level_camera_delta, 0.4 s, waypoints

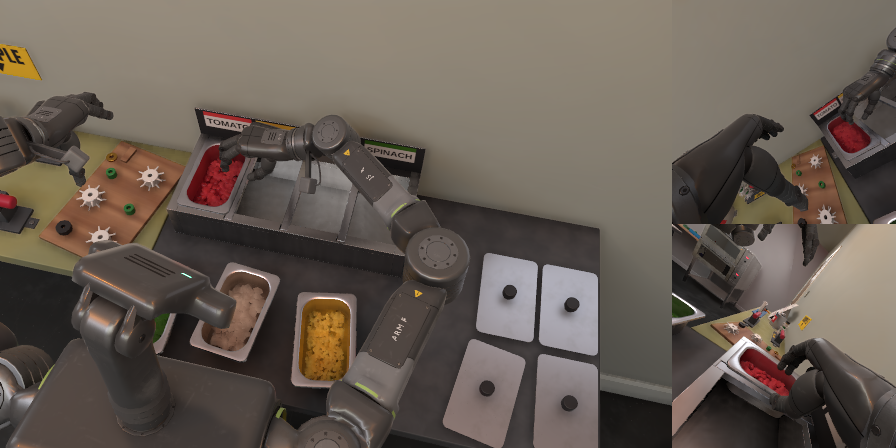R -182 960 752, -49 87 10, -85 -50 17, 36, tips 15 21 125, 23 72 125, 6 73 125, -10 39 64, -22 39 58. L -383 765 647, 6 97 25, -22 26 -94, 96, tips 15 12 123, 21 -106 124, 4 -106 125, -13 -107 122, -28 -104 102. Base. Camera 1077, 0 84 55, 100 -1 0

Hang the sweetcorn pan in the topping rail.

R511466451501497505501t500500500i500500500m500501500r500501502l500500501 L500500500500500500500 B500500500
